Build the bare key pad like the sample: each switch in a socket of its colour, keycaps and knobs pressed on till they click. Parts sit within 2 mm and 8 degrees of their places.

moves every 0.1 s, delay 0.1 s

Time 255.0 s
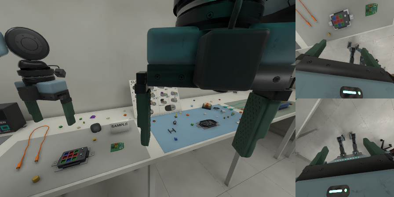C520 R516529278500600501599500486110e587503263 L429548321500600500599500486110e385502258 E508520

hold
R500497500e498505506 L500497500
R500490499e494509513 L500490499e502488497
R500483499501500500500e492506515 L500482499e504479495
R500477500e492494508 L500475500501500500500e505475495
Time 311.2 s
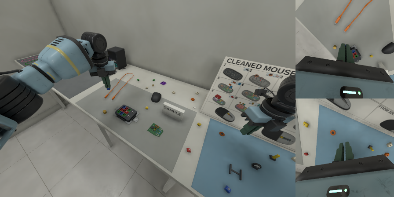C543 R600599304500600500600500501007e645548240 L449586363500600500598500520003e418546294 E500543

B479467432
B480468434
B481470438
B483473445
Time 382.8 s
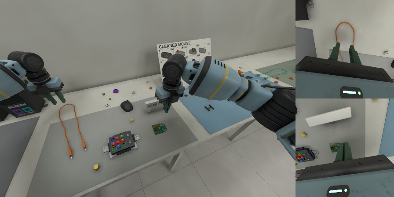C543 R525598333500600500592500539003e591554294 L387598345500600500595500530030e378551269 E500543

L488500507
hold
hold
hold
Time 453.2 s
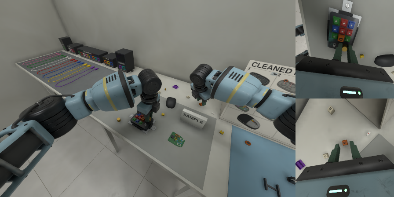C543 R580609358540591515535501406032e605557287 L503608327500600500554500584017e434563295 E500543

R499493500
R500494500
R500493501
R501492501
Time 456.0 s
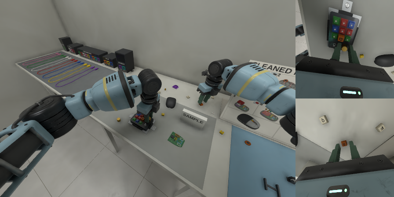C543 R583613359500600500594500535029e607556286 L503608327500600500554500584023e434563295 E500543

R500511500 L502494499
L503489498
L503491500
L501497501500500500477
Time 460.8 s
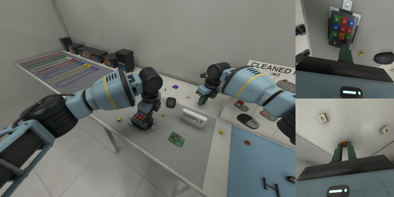C543 R583615360500600500593500537017e607558287 L504606327500600500554500584000e435562296 E500543

R500502502
R500504502 L500501502
hold
hold
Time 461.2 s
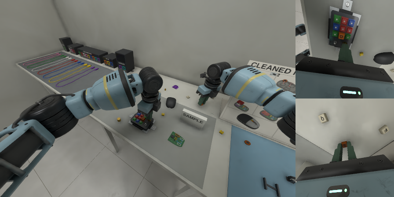C543 R583614360500600500593500537016e607558286 L504606327500600500554500584000e435562295 E500543

hold
hold
R500488500 L499489501
R498475500 L495477503500501500530
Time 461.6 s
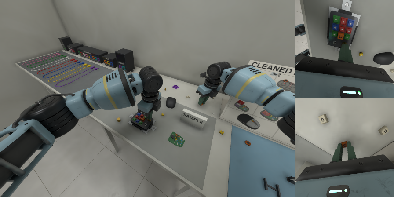C543 R582614360500600500593500537016e607558286 L504606327500600500554500584000e435562295 E500543

R489465498 L484471509500508500500
R477464495500497500500 L472475516500516500500
R461475493500484500500 L461485523500520500500
R449489491500470500500e485493509 L454495528500520500500
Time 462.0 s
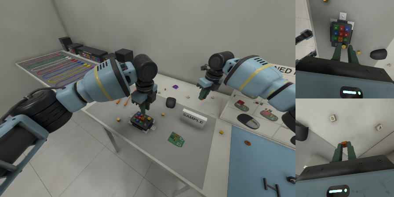C543 R577601359500600501592500538016e606553287 L497595331500600500564500577028e431557296 E500543

R442498489500463500500 L451500530500520500500
R442499489500462500500 L451500529500520500500e474492495
R443501489500462500500 L452500528500520500500
R443500488500462500500 L451500529500520500500
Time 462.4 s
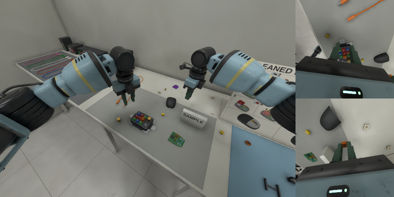C543 R554598354500600500562500579016e598551291 L477594343500600500584500554030e419554294 E500543

R443500484500462501500 L451501529500520500500
R445500481500463501500 L453500528501520501500
R447500477500463500500e474498506 L457500526501520501500
R448500474501462500500e473497506 L463500522500519500500
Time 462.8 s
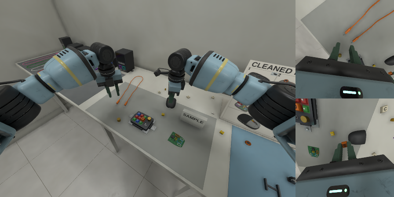C543 R529598347500600500509500600016e586552295 L456593355500600500596500527030e413551292 E500543

R448500474501462501500e472499505 L472500516500516500500
R449501474500463501500e470499504 L481501512500513501500
R455500476500463500500 L490500507501508501500
R462499480500464500500
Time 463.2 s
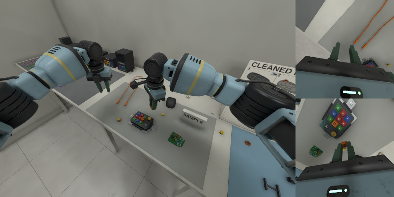C543 R509598337500600500459500591016e573551297 L443594362501600500600499505030e413549292 E500543

R470500484500469501500
R478500488500476501500
R489500494500487500500
R497500499500496500500
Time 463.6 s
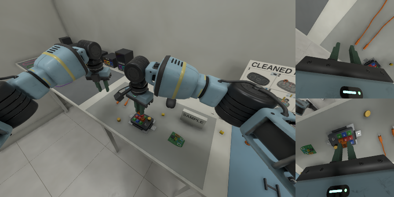C543 R493598329500600500420500560016e563551297 L442594364500600501600500500030e413549292 E500543

hold
hold
hold
hold
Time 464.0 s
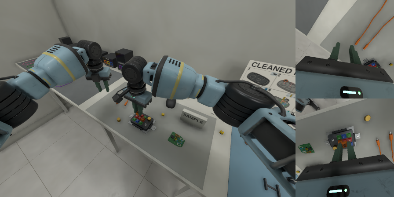C543 R492598328500600500416500554016e562551297 L442594364500600501600500500030e413549292 E500543

hold
hold
R500499498
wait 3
R500507501498500497500
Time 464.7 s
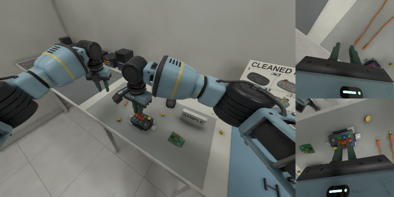C543 R492598328500600500416500554016e563551297 L442594363500600501600500500030e413549292 E500543

R501513502496500493500
R501516502494500491500
R501515501495500492500
R501512500497500495500
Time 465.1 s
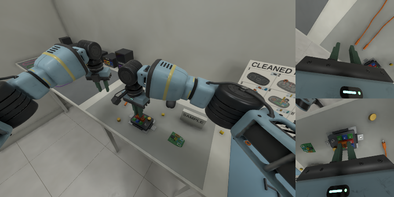C543 R492602328508599494416510554016e557552297 L442594363500600501600500500030e413549292 E500543

R500508500
R500504500
hold
R500500500
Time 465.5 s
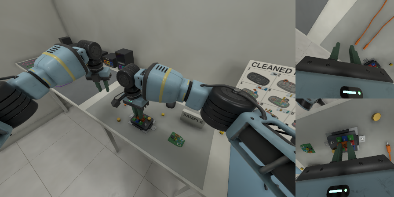C543 R492606328513599491417515554016e553553296 L442594363500600501600500500030e413549292 E500543

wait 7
R500500502500500499500
R501501503500500498500
hold
hold
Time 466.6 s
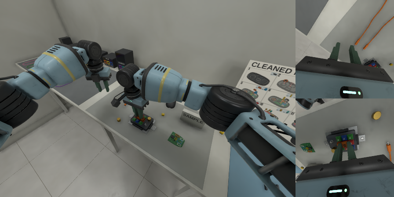C543 R492606329514599491417517554016e553553296 L442594363500600501600500500030e413549292 E500543

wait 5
R499502500500500501500
R499504500
R500504500
hold
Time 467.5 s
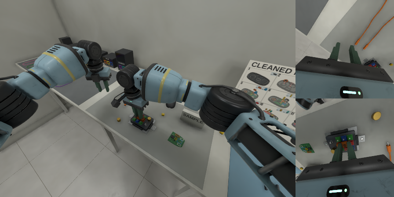C543 R492607329514599491417516554016e553554296 L442594364500600501600500500030e413549292 E500543

hold
L500501500
hold
hold
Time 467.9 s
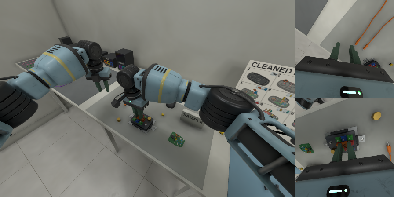C543 R492607329513599492417516554016e553554296 L442594363500600501600500500030e413549292 E500543

hold
R501501501501500497500
R502501501502500495500
R501501501503501498500
R500501501503501503500
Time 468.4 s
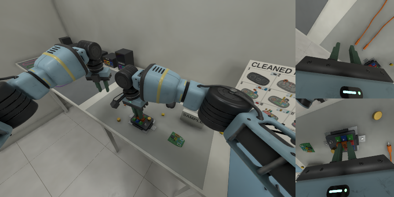C543 R492607329516598492417518554016e551553296 L442594363500600501600500500030e413549292 E500543

R500501500499500505500
R500501499495499504500
R500501499495500499500
R501501499497500495500
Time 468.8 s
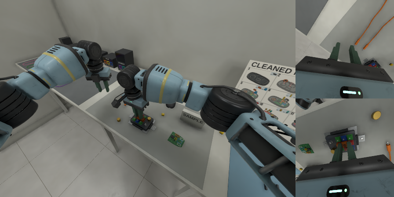C543 R492607329512599492417515554016e553554296 L442594363500600501600500500030e413549292 E500543

R500501499500500497500
R500501500502500500500e503496501
R500501500502500501500
hold
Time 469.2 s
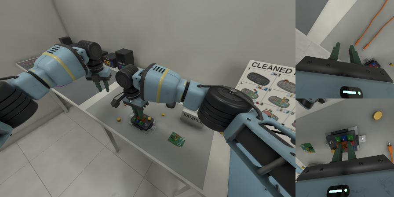C543 R492607329515598491418518554016e551553296 L442594363500600501600500500030e413549292 E500543

hold
hold
hold
R500499500
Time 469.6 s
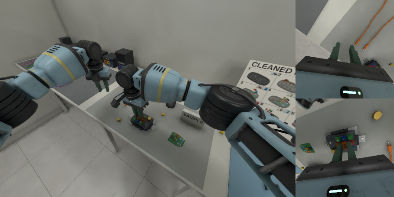C543 R492607329515599492418517554016e552552296 L442593363500600501600500500030e413549292 E500543

R500498500
hold
hold
R501501500
R501503500
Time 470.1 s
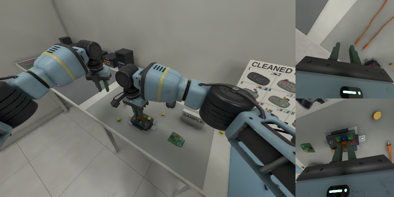C543 R492606329515599492418517554016e552552296 L442593363500600501600500500030e413549292 E500543

R500503500
hold
hold
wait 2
R499502500501500503500
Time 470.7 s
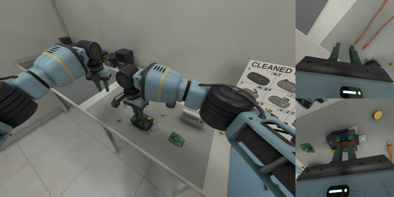C543 R492607329515599492418517554016e552552296 L442594363500600501600500500030e413549292 E500543

R498501501501500505500
R499501500498500502500
R500501499496500498500
R501501499498500496500
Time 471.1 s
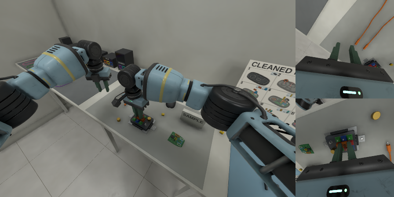C543 R492607329512599491417514554016e553553296 L442593363500600501600500500030e413549292 E500543

R501501500502499495500
R501501501505499498500
R500501501505500502500
R500501500501501503500
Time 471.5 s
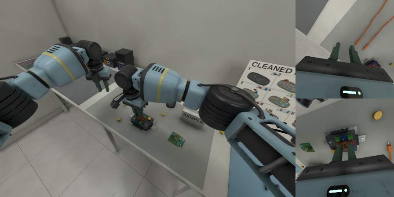C543 R492607329516599494418517554016e552552296 L442593363500600501600500500030e413549292 E500543

R500501500497500502500
hold
hold
hold
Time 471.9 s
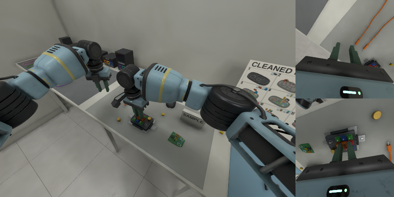C543 R492607329514599492417515554016e553553296 L442594363500600501600500500030e413549292 E500543

hold
hold
R500499500
R500498500
R500498499499500500500
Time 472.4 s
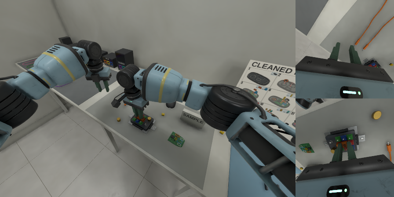C543 R492606329514599492417516554016e553553296 L442594363500600501600500500030e413549292 E500543

R500499499498500500500
R499501500
R499504500
R500503500
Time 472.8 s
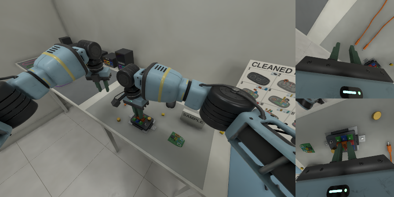C543 R492606329514599491417517554016e552553296 L442593363500600501600500500030e413549292 E500543

hold
hold
hold
hold
R501501500501500497500
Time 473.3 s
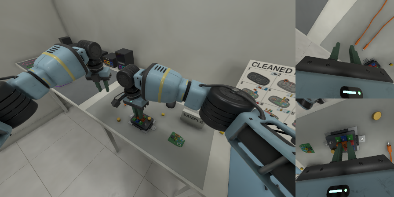C543 R492607329514599491417516554016e552553296 L442594363500600501600500500030e413549292 E500543

R502501501502500494500
R501501501503500498500
R500501501502500504500
R500501500499500505500
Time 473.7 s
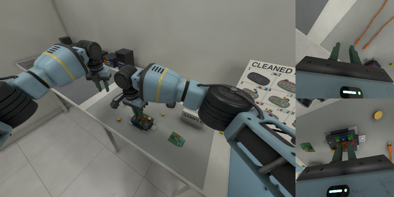C543 R492607329516598494418517554016e551552296 L442594363500600501600500500030e413549292 E500543

R500501499496500504500
R500501499495500500500
R500501499496500496500
R500501499499500496500
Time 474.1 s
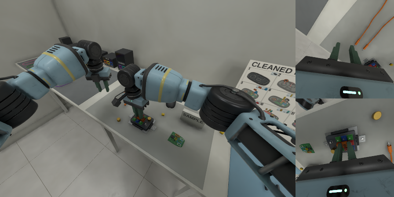C543 R492607329514598489417518553016e553553296 L442594363500600501600500500030e413549292 E500543

R500501500503500499500
hold
hold
hold
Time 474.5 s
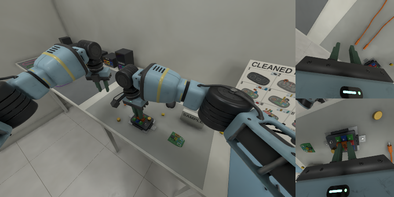C543 R492607329516598491418518554016e551553296 L442593363500600501600500500030e413549292 E500543

hold
hold
R500499500
R500498500
R500498500
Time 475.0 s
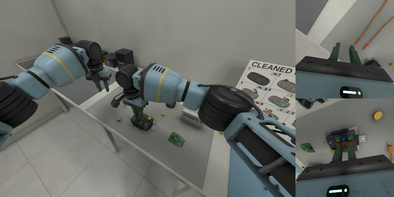C543 R492606329516598491418518554016e551553296 L442594363500600501600500500030e413549292 E500543

hold
R500501500
R500503500500500499500
R500503500
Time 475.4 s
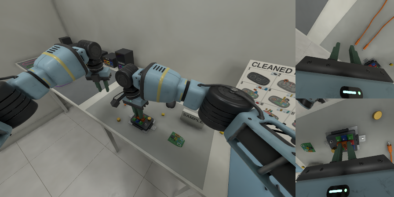C543 R492606329516598491418518554016e551553296 L442593363500600501600500500030e413549292 E500543

R500502500
hold
hold
hold
R500500500501500502500
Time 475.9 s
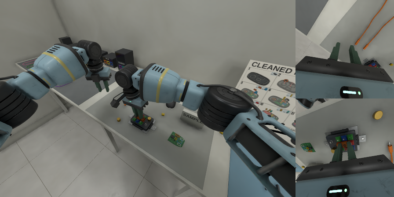C543 R492607329517598491418519554016e551553296 L442593363500600501600500500030e413549292 E500543

R500498499502500504500
R500498499502500503500
R500499500
R500502501
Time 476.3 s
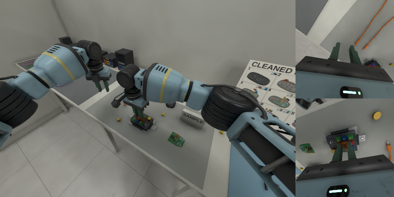C543 R492606329513599493417514554016e554553296 L442593363500600501600500500030e413549292 E500543

R500503500
R500502500
hold
hold
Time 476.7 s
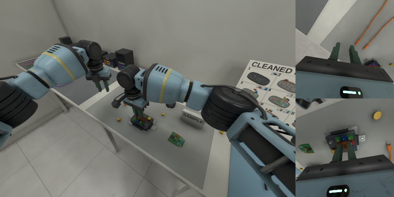C543 R492607329513599493417514554016e554553296 L442593363500600501600500500030e413549292 E500543

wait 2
R500500500
R500498500e501495500
R501497501
R501497503
R501499502500500499500
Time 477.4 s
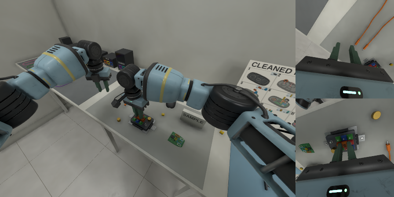C543 R492606329513599494417514554016e554552296 L442594363500600501600500500030e413549292 E500543

hold
hold
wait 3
R500501500501500499500
R500503500
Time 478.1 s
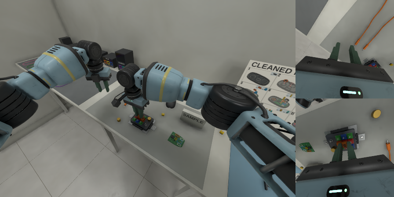C543 R493606330514599494417515554016e553552296 L442594363500600501600500500030e413549292 E500543

R500505500
hold
hold
hold
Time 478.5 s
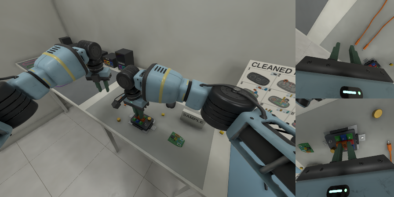C543 R493607330515599494417515554016e553553296 L442594363500600501600500500030e413549292 E500543

hold
hold
R500501500498500502500
R500501499496500502500
R501501499498500498500
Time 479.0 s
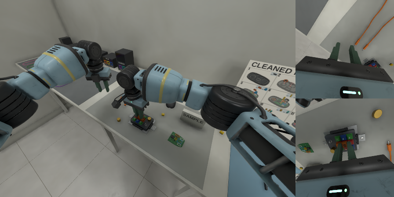C543 R493607330514599493417515554016e553553296 L442594363500600501600500500030e413549292 E500543

R501501500501500495500
R501501501504500497500
R500501502505500500500
R500501501503500504500
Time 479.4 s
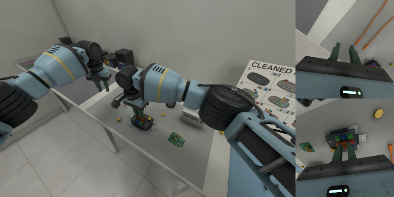C543 R493607330517598494418517554016e552552296 L442594363500600501600500500030e413549292 E500543

R499501500500500505500
R500501500498500502500
R500501500498500499500
R500501500499500498500
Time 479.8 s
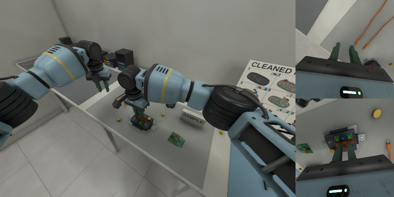C543 R493607330512599495417513554016e554553297 L442594363500600501600500500030e413549292 E500543

hold
hold
hold
hold
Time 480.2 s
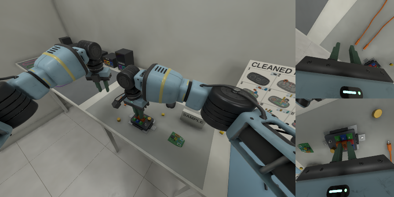C543 R493607330514599494417515554016e553553296 L442594363500600501600500500030e413549292 E500543

hold
R500501500500500500505
hold
hold
hold
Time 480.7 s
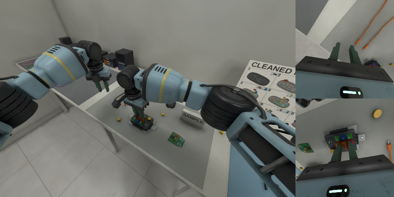C543 R493607330514599494417515554021e553553296 L442594363500600501600500500030e413549292 E500543

R501499499501500502500
R501495498502500506500
R501494498503500509500
R500496500504500510500
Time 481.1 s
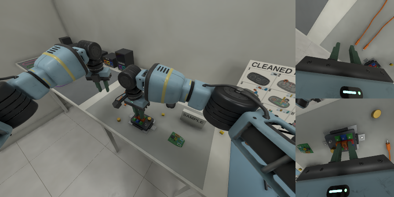C543 R493607329512599495417513554021e557553297 L442594363500600501600500500030e413549292 E500543

R500498500503500507500
R500499500501500503500
hold
hold
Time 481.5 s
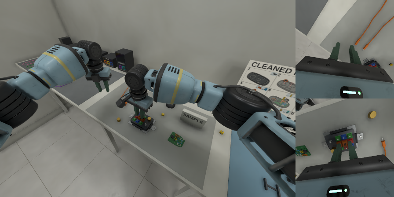C543 R493605329500600500416500555021e563554297 L442594363500600501600500500030e413549292 E500543

R500500500500500500479
hold
hold
hold
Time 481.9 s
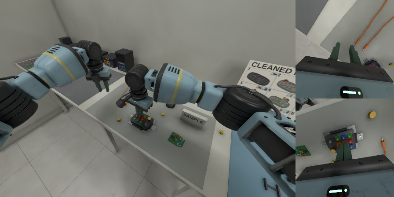C543 R493605329500600500416500554000e563554297 L442594363500600501600500500030e413549292 E500543

R500502500
R500505500
R500508500
R500509500
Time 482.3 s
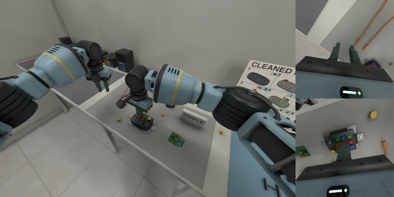C543 R493607329500600500416500555000e563555297 L442594363500600501600500500030e413549292 E500543

R500511500
R500514500
R500515500
hold
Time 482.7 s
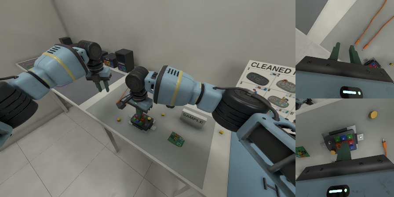C543 R493607330500600501416499554000e563556298 L442594364500600501600500500030e413549293 E500543

R500514500
hold
hold
R500500500e502496500
R501485500499503500530e503488501 L502500501
